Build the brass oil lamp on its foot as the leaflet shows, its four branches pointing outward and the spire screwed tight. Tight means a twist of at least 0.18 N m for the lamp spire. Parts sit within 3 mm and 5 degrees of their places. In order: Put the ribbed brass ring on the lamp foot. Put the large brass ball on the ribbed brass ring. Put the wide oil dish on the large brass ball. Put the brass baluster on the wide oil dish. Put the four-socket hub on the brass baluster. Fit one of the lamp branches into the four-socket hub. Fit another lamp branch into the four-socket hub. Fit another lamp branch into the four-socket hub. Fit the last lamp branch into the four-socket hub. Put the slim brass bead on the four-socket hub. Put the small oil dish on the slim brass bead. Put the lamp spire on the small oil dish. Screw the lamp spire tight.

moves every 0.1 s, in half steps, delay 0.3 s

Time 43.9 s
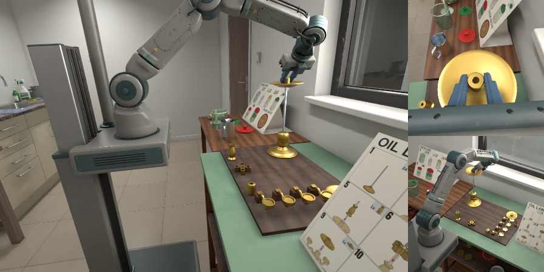C520 R586521475492571570599499512026e507452441

R499606498
R498604500
R499604498
R499602498e535556507
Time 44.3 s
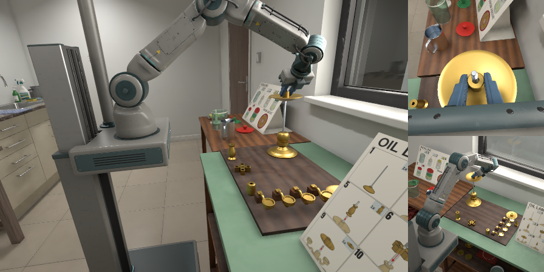C520 R586534475492571570599499512026e512457441

R500588498e530552505
R499570498
R499540498
R499522498500500500514
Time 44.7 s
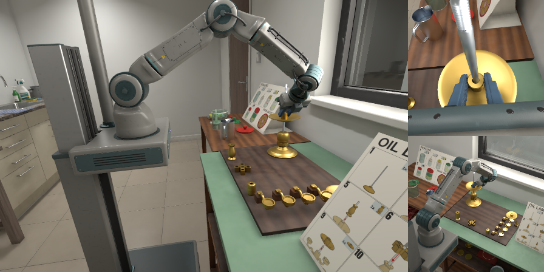C520 R586556475492570571599499512026e519468441

hold
hold
hold
hold
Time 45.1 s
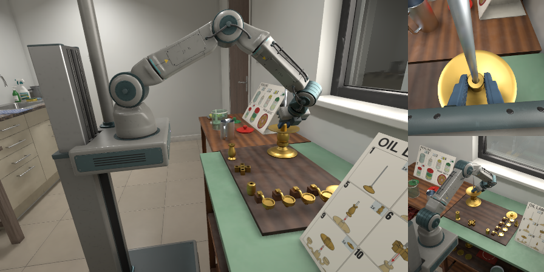C520 R587569475492570571599499512026e522474441

hold
hold
hold
R500502502
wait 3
R502484484
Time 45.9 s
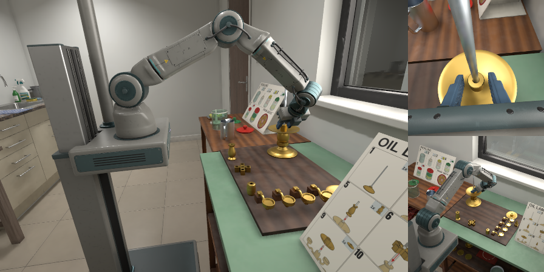C520 R587570475492570571599499512040e522474441

R503470470
R497468464
R483476471
R456484468
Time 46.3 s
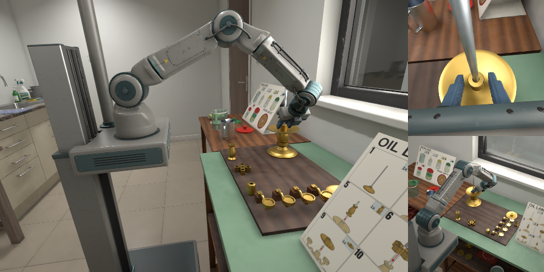C520 R587568473492570571599499512040e522474441

R427488461500498500503
R401494461500496500500
R384504471500494500506
R377518490498488501500
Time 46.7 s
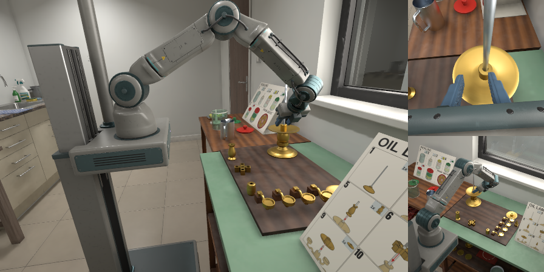C520 R581564467492570571599499512040e519468438

R375530506498482501505
R376540516500480500500
R378544517500480500500e491490510
R390542512500484502500
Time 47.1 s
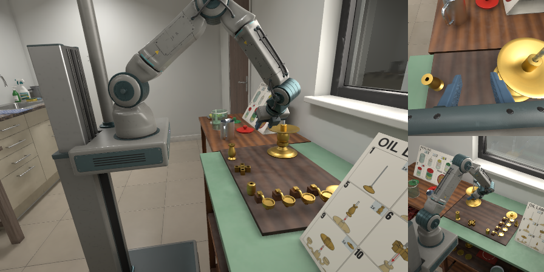C520 R558566462489571570598499517052e512457434

R407538508500488502500
R437534503
R465526501500496500503
R487516501
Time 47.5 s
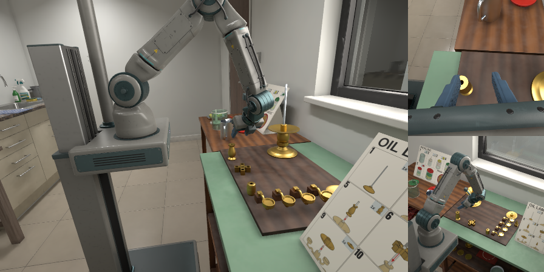C520 R534574466480571568596499529052e509454436

hold
hold
hold
hold
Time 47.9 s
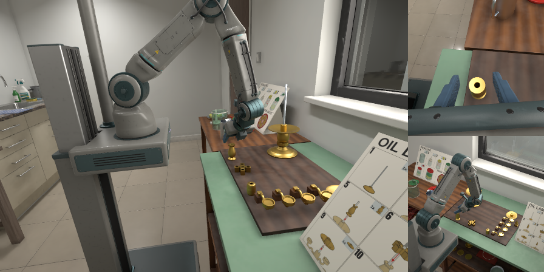C520 R528579466479571567595499531055e510455435

hold
R500528500
R500556500
R500572500
R500566500
R498546500
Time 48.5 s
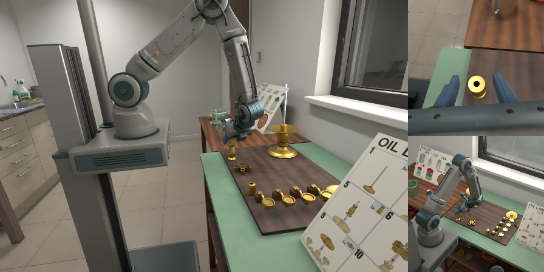C520 R528583466479571567595498531055e512457435

R500524500
hold
R500502500
R500500500500502500460
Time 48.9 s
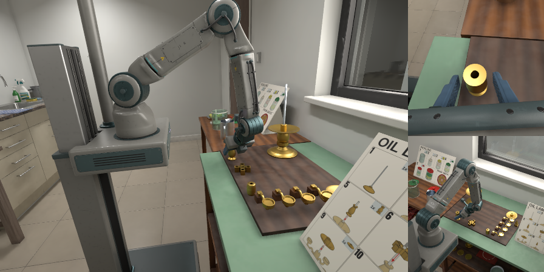C520 R528594466479571568595499531055e519467433

R500500500500502500460
R500500500500500500462
hold
hold
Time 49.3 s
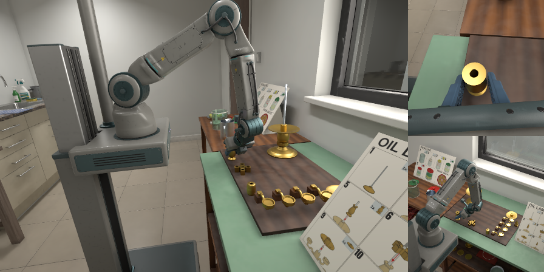C520 R528595467479571568595499531035e519468433

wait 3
R504482501
R510460502
R525432506
R539414508
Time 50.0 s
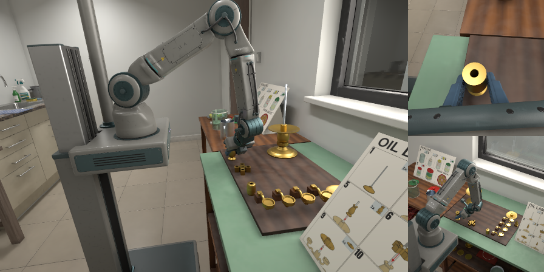C520 R528595466479571568595499531035e519468433

R553398509
R559388511
R560384509500504500500
R558382508500508500500
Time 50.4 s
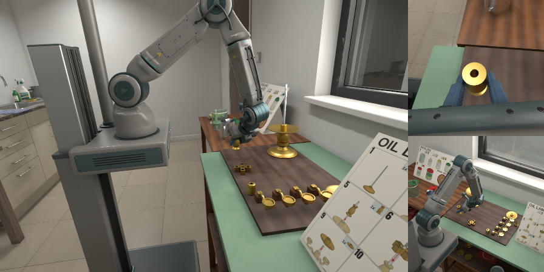C520 R534581468479571567595499531035e514460435

R556382506502512500500e452452511
R557380504502514500500
R558382506502516500500
R561382505500516500500
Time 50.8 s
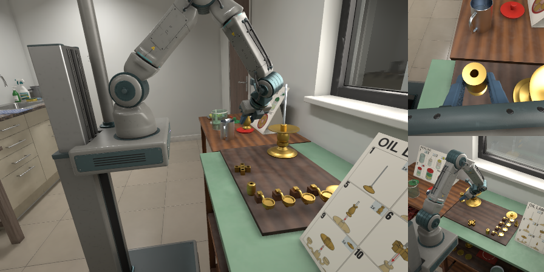C520 R546557469481571568596499528035e504448438

R566386506500514500500
R574392508500512498500
R585408513502508499500
R595424518
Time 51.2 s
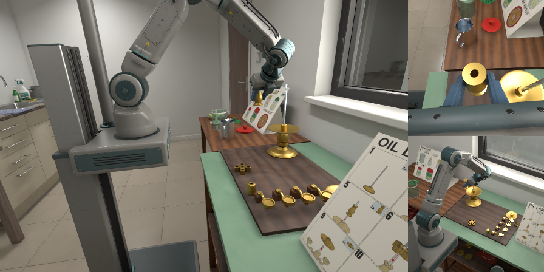C520 R558533470488571569599499517035e495440439

R596452522
R587478522
R560500517
R533510508
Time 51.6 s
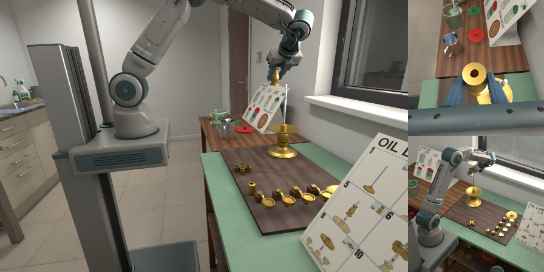C520 R575515472491571570599499513035e497442440

R510508502
R502502500
hold
hold
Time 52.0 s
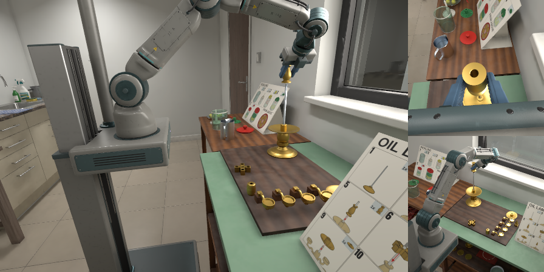C520 R586515475491571570599499513035e506451441

R498500500
R498504500
R500508498
R500510498
R500510498
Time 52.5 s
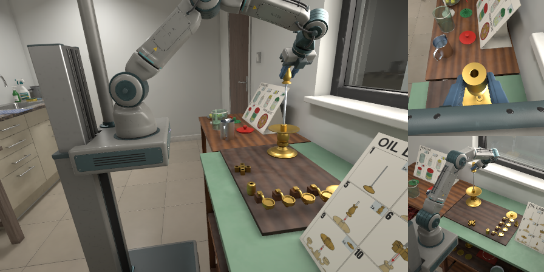C520 R586516475492571570599499513035e506451441

R498510500
hold
R498502500
hold
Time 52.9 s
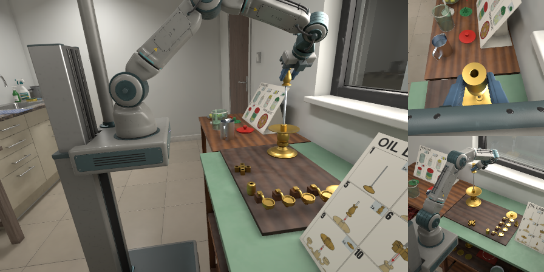C520 R586518475492571570599499513035e507452441

hold
R500498500
R500512500
R500534500
R500560500
R500578498
